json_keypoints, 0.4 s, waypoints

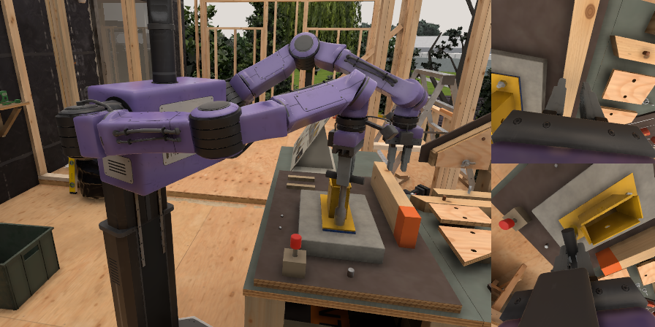R 506 127 203, 0 0 -100, -3 100 0, 17. L 583 402 168, 0 0 -100, 92 39 0, 27. Base. Camera 703 -625 504, -51 79 -34, 84 54 1
{"right": {"points": [505.6, 127.0, 322.8, 506.7, 108.4, 202.8, 505.5, 145.6, 202.8]}, "left": {"points": [582.9, 402.1, 287.9, 605.0, 410.8, 168.0, 561.6, 392.6, 167.9]}, "base": [0.0, 0.0, 0.000]}

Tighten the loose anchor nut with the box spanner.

{"right": {"points": [504.9, 127.2, 324.8, 496.9, 121.2, 204.8, 513.5, 132.4, 204.8]}, "left": {"points": [582.6, 401.9, 288.5, 604.8, 410.6, 168.5, 561.3, 392.4, 168.4]}}
